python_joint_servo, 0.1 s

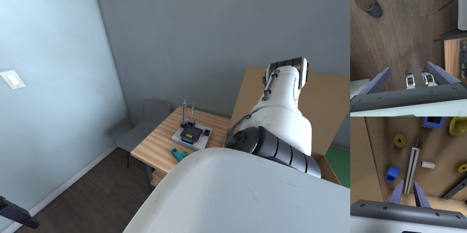R joints 22 107 -135 70 55 61 36, -10 -715 52, 42 0 -91, -3 100 -1, 34. L joints 85 25 -79 92 -94 99 -115, 479 95 192, 0 0 -100, 0 -100 0, 128. Torso joints 404. Base. Head -60 34. Camera 114 -77 591, 41 -72 -57, -87 -50 0
right.servo_j([0.376, 1.875, -2.355, 1.218, 0.955, 1.058, 0.625])
right.gripper.move(0.034)
left.servo_j([1.482, 0.444, -1.381, 1.599, -1.647, 1.724, -1.999])
left.gripper.move(0.128)
torso.move(0.404)
base.move(0.000, 0.000, 0.000)
head.move(-1.051, 0.601)

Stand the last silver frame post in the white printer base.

right.servo_j([0.373, 1.870, -2.355, 1.215, 0.955, 1.055, 0.636])
head.move(-1.049, 0.601)
